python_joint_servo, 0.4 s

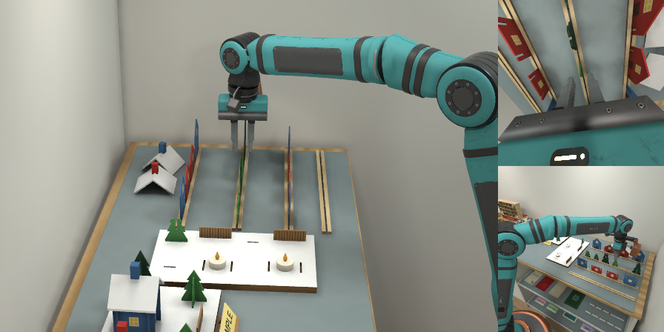R joints 52 16 84 0 80 52, 532 -599 98, 0 0 -100, 97 -24 0, 23. Base. Camera 916 1109 893, -21 -88 -44, -98 22 2
arm.servo_j([0.903, 0.286, 1.462, -0.001, 1.392, 0.910])
arm.gripper.move(0.023)
base.move(0.000, 0.000, 0.000)

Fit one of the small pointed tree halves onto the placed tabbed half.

arm.servo_j([0.903, 0.290, 1.488, -0.001, 1.361, 0.909])
